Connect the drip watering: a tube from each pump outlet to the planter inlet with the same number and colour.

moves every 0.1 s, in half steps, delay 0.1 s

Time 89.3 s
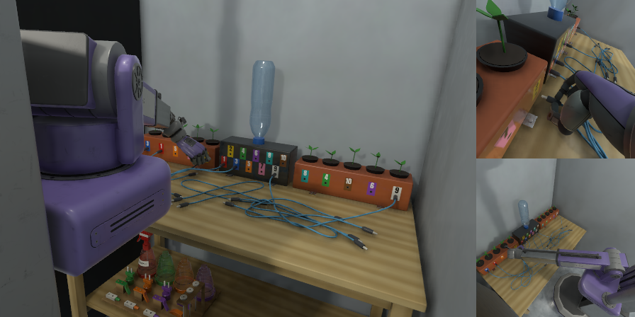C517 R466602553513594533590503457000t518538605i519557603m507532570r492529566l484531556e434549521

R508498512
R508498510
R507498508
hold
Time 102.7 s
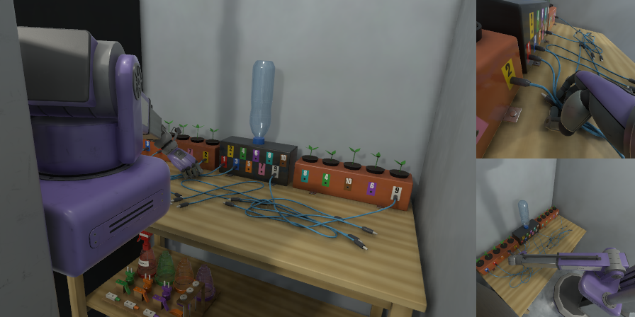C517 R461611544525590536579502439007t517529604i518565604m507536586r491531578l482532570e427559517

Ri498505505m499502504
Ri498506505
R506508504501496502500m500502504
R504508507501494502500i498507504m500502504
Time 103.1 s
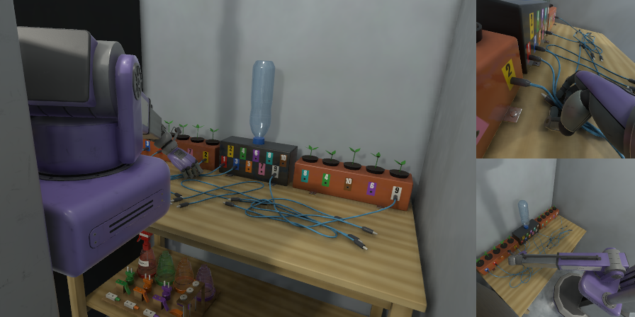C517 R461611544525590536579502439007t517529604i518565605m506536587r491531578l482532570e427559517

R505510509501492502500i498507504m500502504
R504510507
Ri498507504
hold
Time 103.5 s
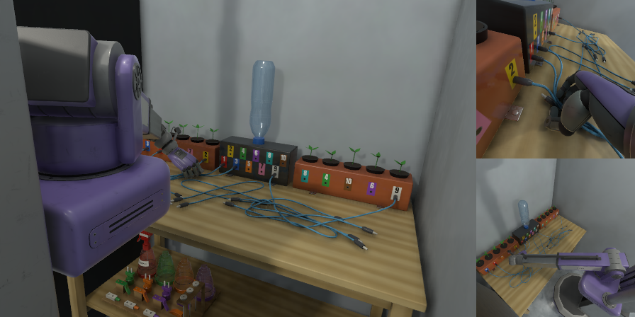C517 R461611545524590537581503442008t517529604i518566605m506537587r491531578l482532570e427559516

hold
R498482494497500503500
R493454485494500506500i498507504m500501503
R492442484490500508500m500500501
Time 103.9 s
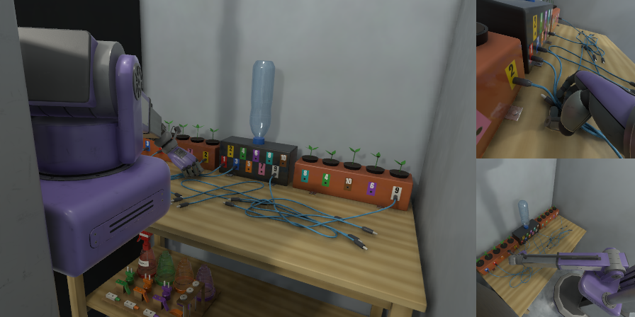C517 R461608544522591535581503442011t517529604i517571608m506538590r491531578l482532570e427555516

R493450485490500508500m500499498
R496470493i501497498
R499488496497500503500i501495497m500499497
Ri501495497
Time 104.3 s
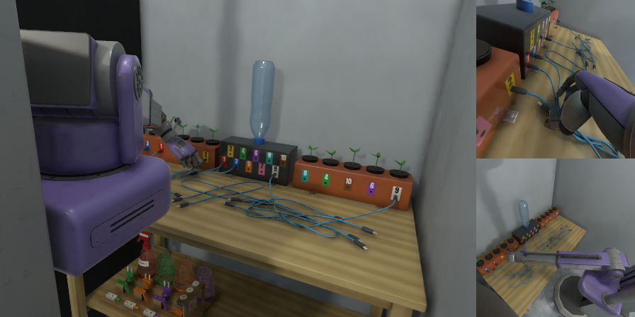C517 R459601542519593530581503441010t517529604i517570607m506537588r491531578l482532570e427548516

hold
Ri500498499
R507502508497500503500
R515512526489502510500
R519520532485502511500
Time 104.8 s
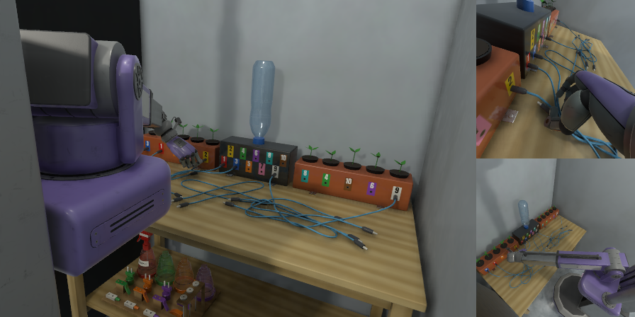C517 R460602543517594529581503441008t517529604i517567606m506536587r491531578l482532570e430549520

R513526519
R505528503
R501528497
R499522496
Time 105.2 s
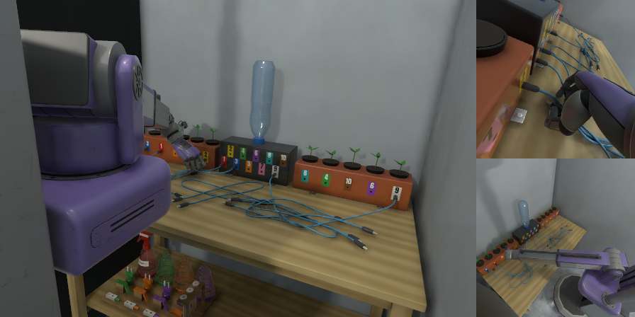C517 R462608546514596523580503441008t517529604i518567606m506536587r491531578l482532570e432553524

R495516491
R492514488
R494514487
R497512492
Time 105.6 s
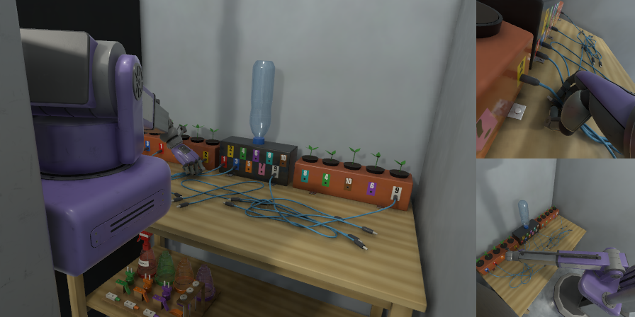C517 R461611545514596523580503441008t517529604i518567605m506536587r491531578l482532570e431556523

hold
hold
Rm500500501
Ri499502501
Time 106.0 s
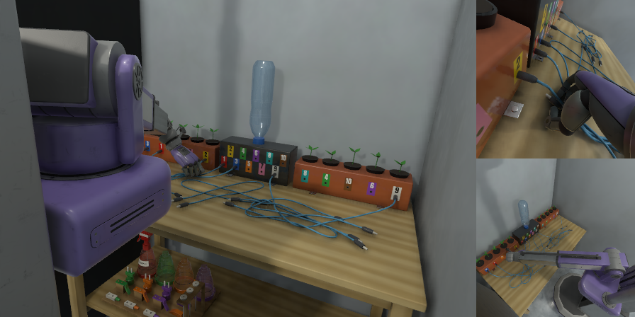C517 R461612545514596523581502441007t517529604i518565604m506536586r491531578l482532570e431556523

Ri500500501
Rt500504500i500497501
hold
Rt500504500i500497500
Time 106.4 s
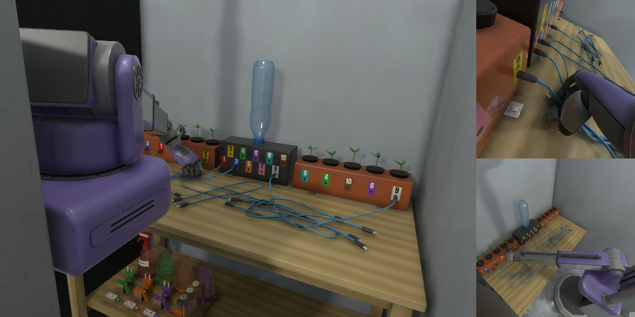C517 R461612545514596523581502441004t518531604i518563604m506536587r491531578l482532570e431556523

R499504498t500503500i500496500
hold
Ri500496500
Rt499499501i500500501
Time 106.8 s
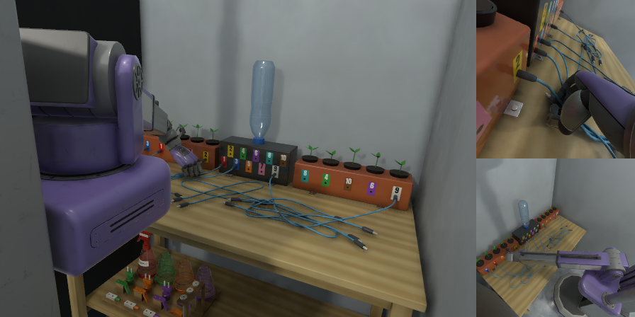C517 R460612545514596523580503441000t518533603i519560603m506536587r491531578l482532570e431556523

Rt500509496i502491495m500499498r500499498l501500499
Rt502520489i504482488m500498496r500499496l501499497
R502498499t503526483i506477481m500498496l502499496
R501476496t503526484m500498496r500499496l502499496
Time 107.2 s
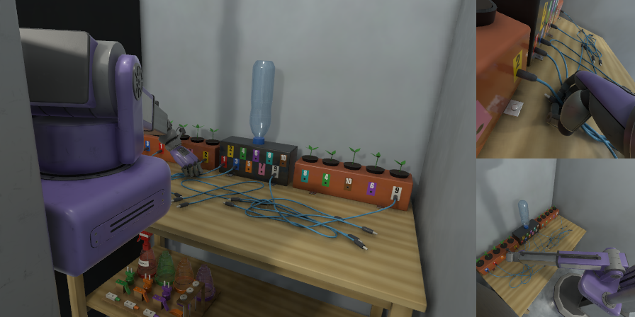C517 R460612545513596523580503441000t518536603i519556602m506535583r491530576l483531567e431556523

R500448494500496500500t503526483i505479482m500498496r500499496l502500496
R506416494500490500500t503523485i504482486m500499496r500499496l501499496
R516400492500484500500t504519487i504485489m500499496r500499496l501499496
R538402483498480501500t503515490i502488492m501499496r500499496l500499496
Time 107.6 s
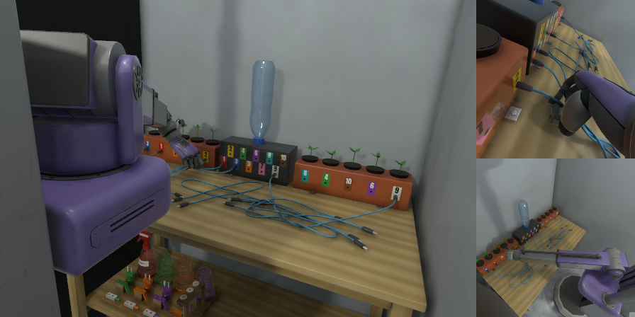C517 R461599544512597523584503446000t515536605i519556603m506533579r492529572l484530562e432544520

R559420469498478501500t504518488i503485490m501499496r500499496l500500497
R578450450498484501500t505520485i504483487m500499496r500499496l500500498
R587478439498492501500t506523482i504481484m500499496r500499496l500501498
R596498453498494501500t507525480i505479482m500500496r500500496
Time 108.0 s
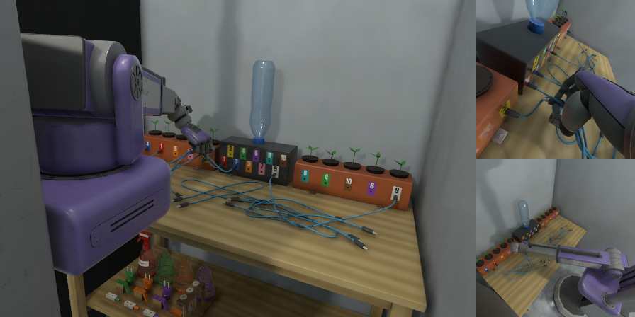C517 R475588536508597523589503455000t514537605i519556603m507532574r492528568l484530558e444535509

R594508479498494501500t507527477i506477479l500501499
R570514506498494501500m500501498r500500497
R540516518m500501498r500500497
R518510515
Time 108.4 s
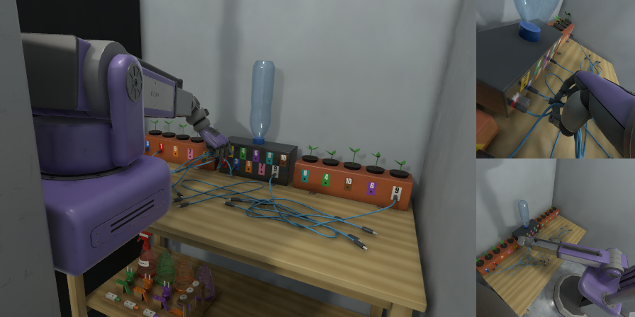C517 R489591535507597521591503459000t515537605i519556603m507532571r492528565l483531556e456537508

hold
hold
hold
R504498507506508498500
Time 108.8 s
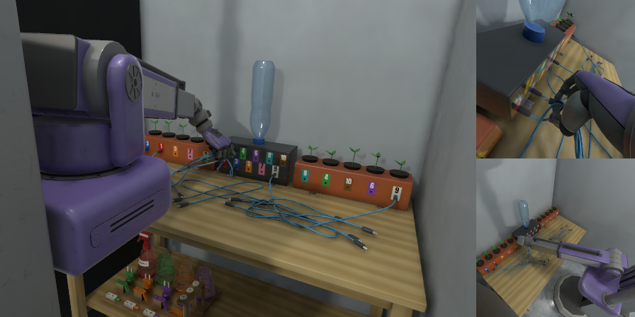C517 R490591536507597521591502459000t515537605i519556603m507533570r492528565l483531556e456537509

R507498515509514497500
R509498520511518496500
R509498520511518496500
R512498521
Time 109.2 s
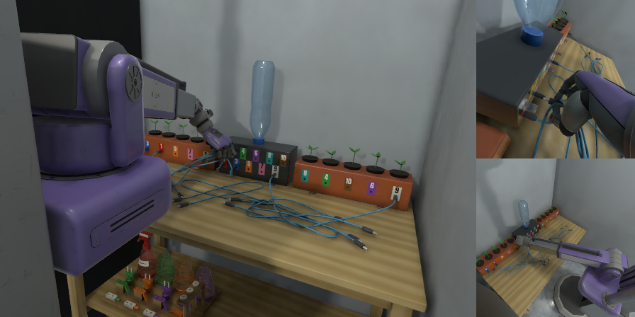C517 R491591540512596527586503449000t514537605i519556604m507533570r492528564l483531556e457538513

R512498521
R511496520
R509496514
R508498510
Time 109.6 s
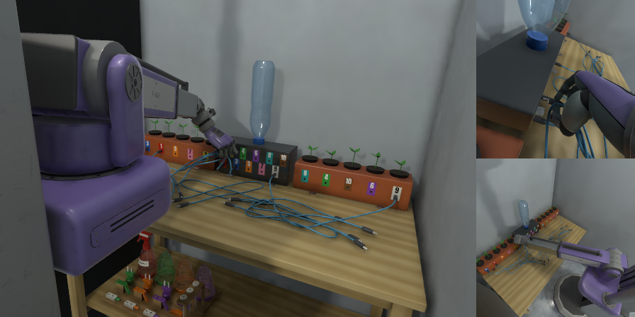C517 R493591544513595527585503448000t514537605i519556604m507533570r492528564l483531556e458538517

R507498508
hold
hold
hold
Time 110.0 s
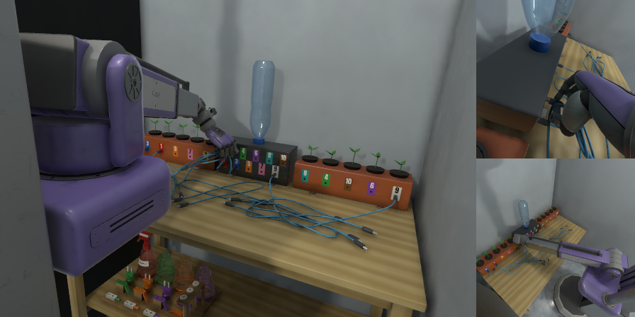C517 R494591545513595528585503448000t514537605i519556604m507533570r492528564l483531556e458538518

R503500503500500500500
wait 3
R504500505
hold
R504500507
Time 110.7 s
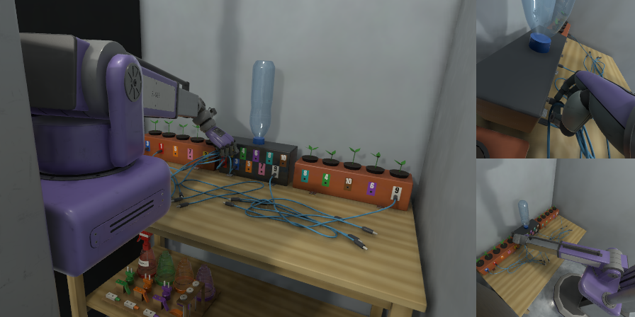C517 R494591545514595528585503448000t513537605i519556604m507533570r492528564l483531556e458539518

R505502509
R506502513
R507500515
R506500519
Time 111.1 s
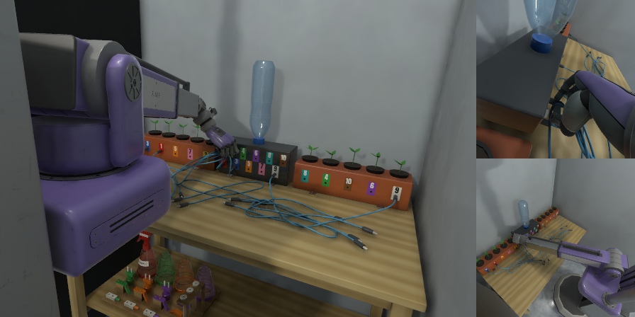C517 R494591546514595528585503447000t513538605i519557604m507533570r492528564l483531556e459539520

R507502521
R507502521
R506502519
R505502515
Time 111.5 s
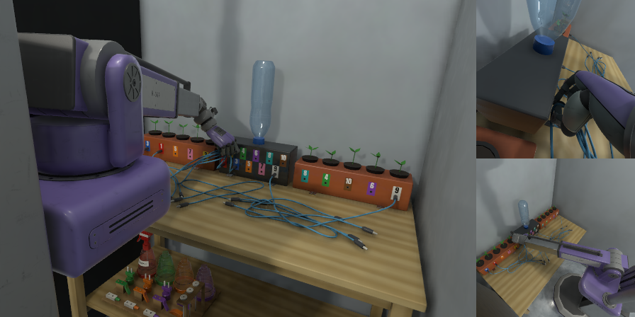C517 R495591548514595528585503447000t511538604i519557604m507533570r492528564l483531556e459539521

hold
hold
R502504506t509523484i505479483m500500501r500501500l500500502
R498504501t506507499i501494499m500501507r500500503
R497504499t503485509i497517509m499502512r499502509l500500509
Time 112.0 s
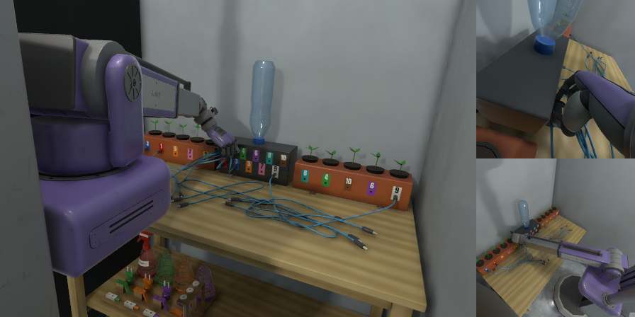C517 R495591548514595528585503447000t512538604i519557604m507533570r492528565l483531557e459539521

R498504501t502473509i496528510m499503513l499501512
R498506501t501473506i496531508r499502507
R499500496t501476500i498518502m500502506r500502505
R497498492t503483498i499505500r500502506l500501504
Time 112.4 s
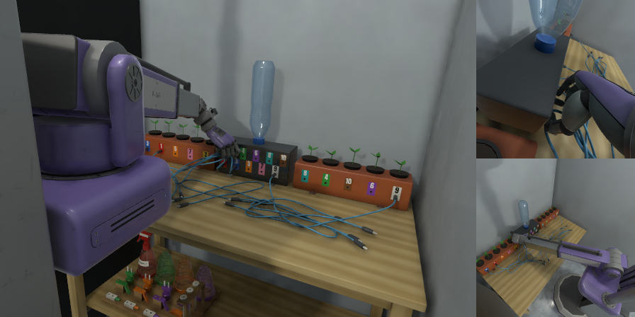C517 R494592548514595528585503448031t513515613i515585614m506535584r491530575l482532567e459539521

R497496491t503488498i500498500r500502506
R496496489t503494499
R496494489
R496492487t501501500
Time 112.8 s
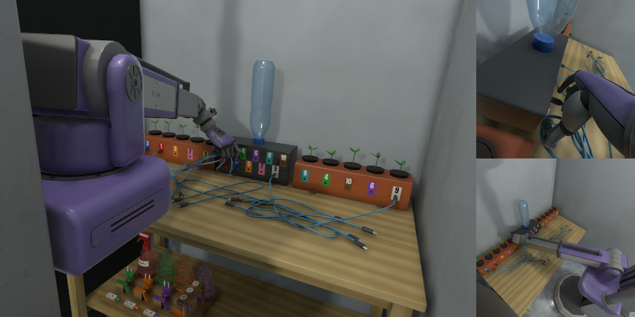C517 R493591546513595528585503448044t516502611i515585614m506536586r491532581l482532571e458539519

R495488485t500503501r500501500
R492484484t499504501r500500499
R490482482t499504501r500500498
R490478482t499504501
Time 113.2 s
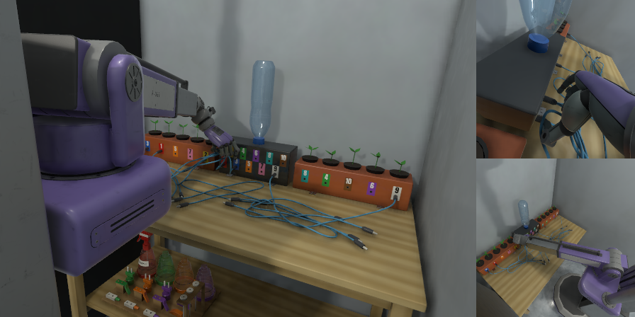C517 R492589544513595528585503448040t516506612i515585614m506536586r491532580l482532571e457536516

R490474484t499503501r500499498
R491472486t499502500
R492474488t500502500
R497484492
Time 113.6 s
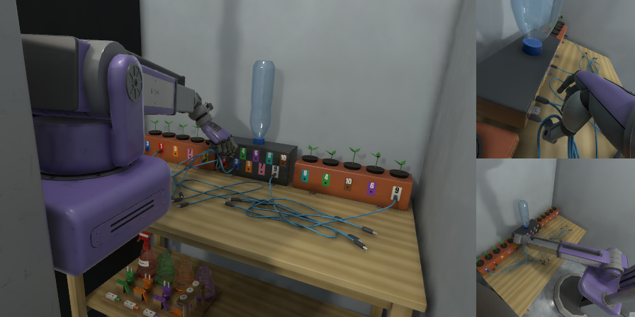C517 R490584541513595528585503448037t514509613i515585614m506536586r491532579l482532570e455532513

R501492496t501502500
hold
hold
R494496496506500504500t501497506i500503505
R487494492510502511500t501493509i500504508
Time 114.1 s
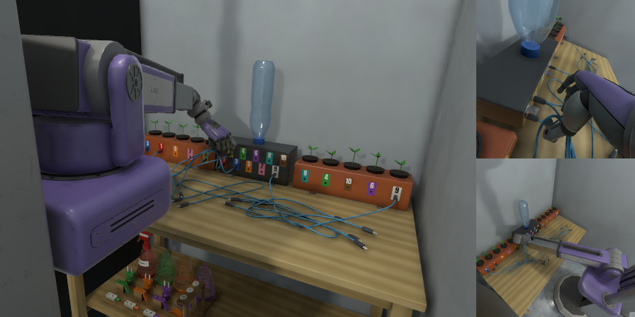C517 R489583540513595528585503448036t514510613i515585614m506536586r491532579l482532570e454531513

R478492491514502516500t502492509
R473492490517500520500t502495505i500502503
R471492489517500520500t503498501i501503500
R472492486517500520500t500500499
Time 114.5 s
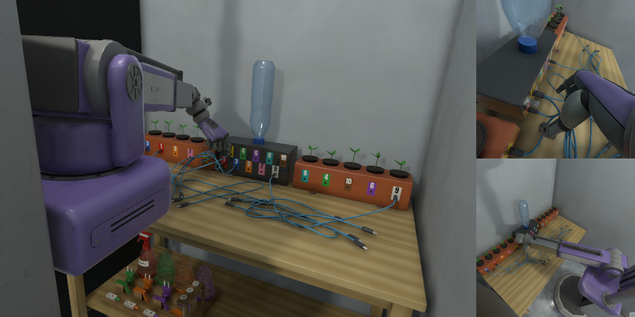C517 R484582539503593537584517448046t516502623i515590622m506536586r491532579l482532570e455528506

R473492488517502520500t498500499i500502500
R473492490517502520500t498500499
R475492489515500518500
R480494492511500515500
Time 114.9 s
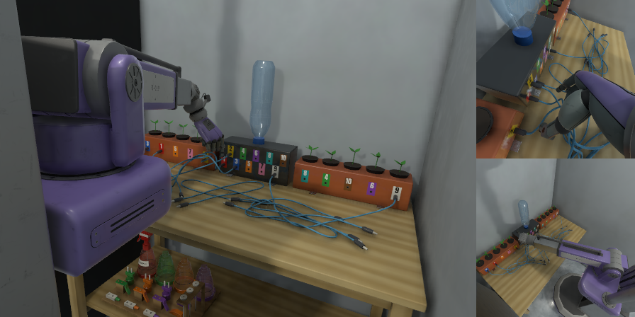C517 R478581538492588547580534450047t515503622i515592622m506536586r491532579l482532570e455525500

R489496493508500510500
hold
hold
hold
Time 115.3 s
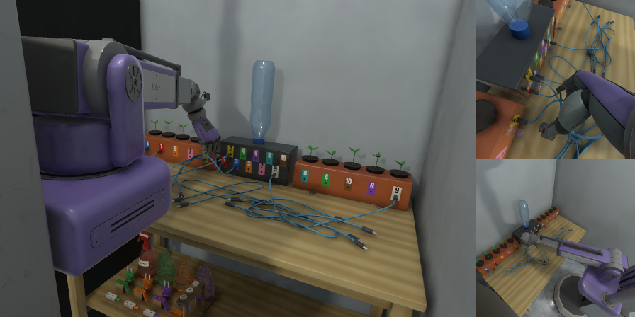C517 R476580537487585551578541452047t515503622i515592622m506536586r491532579l482532570e455525497

hold
hold
R507496489499486498500t500501500i500498500
R514496478497468499500t500504497i500495497
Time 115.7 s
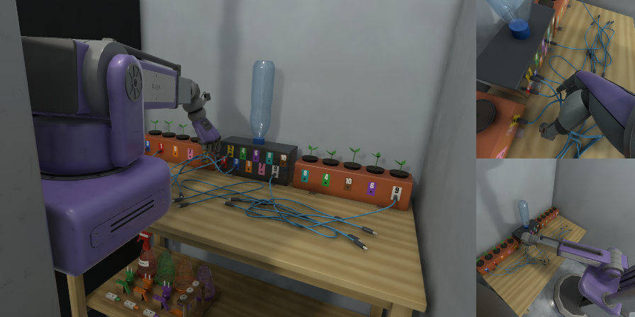C517 R476580537486585551579540454047t515503622i515592622m506536586r491532579l482532570e456524497

R520496466497448499500t500508490i500492491
R526496457497436499500t500511486i500491486
R528496451497428497500t501511488i502490486
R528498451495428497500t501509492i502490491
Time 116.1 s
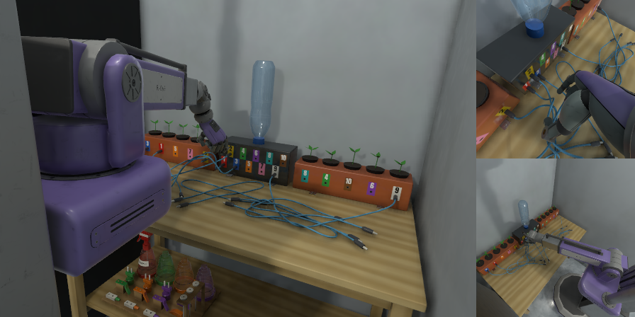C517 R480580529469586539592539489029t516514609i515581609m506536586r491532579l482532570e464524485

R528500451494426496500t501509495i502490496
R528502451496426495500t501510497i501491499
R527504449498426494500i501495500
R527504449498428494500t500503499i500495500
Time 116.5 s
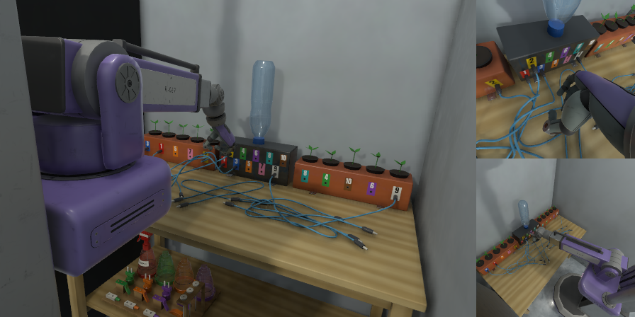C517 R484581519457588517587536534013t517525605i517570605m506536586r491532579l482532570e475524473

R527506449496428495500
R527508449498426494500t500501500
R527512449498426494500
R526514447499426492500t500499499i500498499
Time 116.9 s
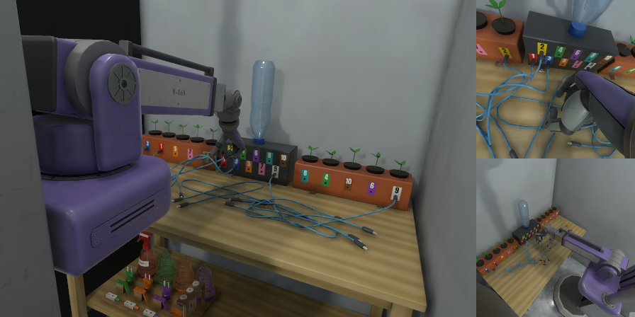C517 R490583508457590494561534571010t517527604i518567605m506536586r491532579l482532570e486525466

R528516444499426492500t500504498i501494497m500499498r500499497l501500498
R527518442499428492500t500501500i500500499m500500501r500500499l501500500
R527522442500426494500t501504499i501497499m500500499r500499498l501500499
R527524442502426493500t501500501i500503502m500501501r500500501l500500502
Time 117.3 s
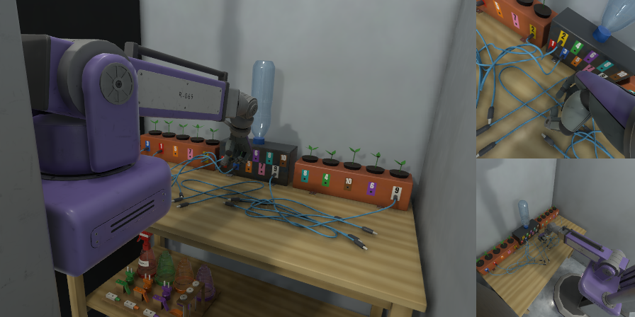C517 R495587496470592475521532592007t517529603i518565604m507536586r491531578l482532569e495528460

R527526442504426492500
R527528442504428492500i499503501
R526528445503428495500
R526528447503426497500
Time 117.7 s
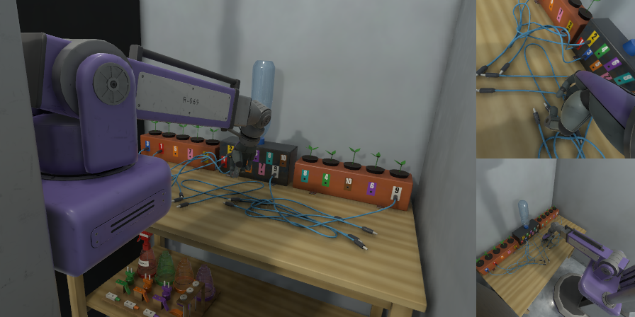C517 R501592485489594468475529592008t518529604i518567605m507537586r491531579l482532571e503532456

R528528451504426499500r500500499
R526528453504426501500
R528526459501426504500
R526522464499426504500
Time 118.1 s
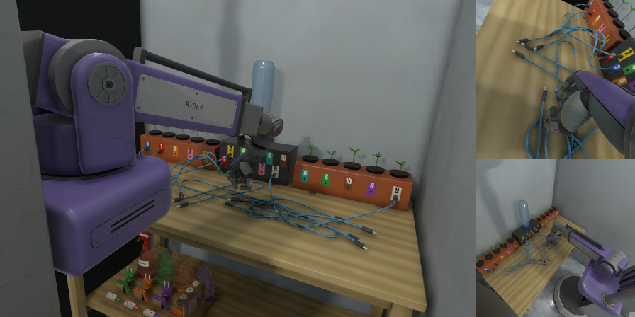C517 R507598475505595469433526569008t518529604i518567605m507537586r491531578l482532571e510538455

R527518474496428508500
R526512483492428509500
R526506495487428511500
R525500506480430509500
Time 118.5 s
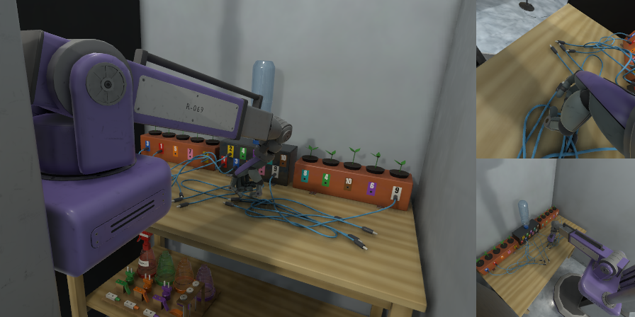C517 R512601472515594471407523527008t518529604i518567605m507537586r491531578l482532571e517542463

R527494518475432508500
R524492526472436505500
R517496526476450504500
R511502520482468502500
